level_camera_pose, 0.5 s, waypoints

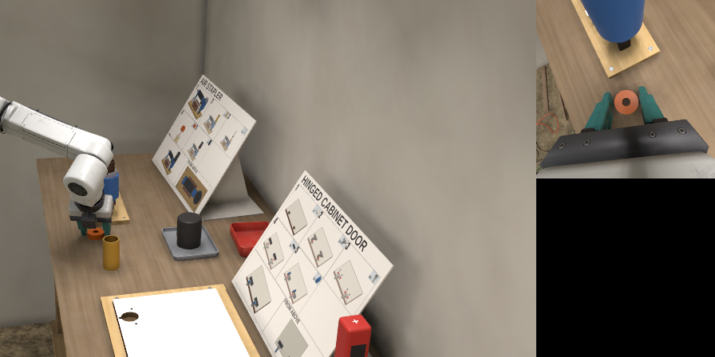R -353 891 1699, -1 84 53, 100 0 2, 46. Base. Camera 909, 3 39 92, 100 -7 0
R412723675499584553600500502046 B500500500

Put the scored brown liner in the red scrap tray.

R412719675499585553600500502054
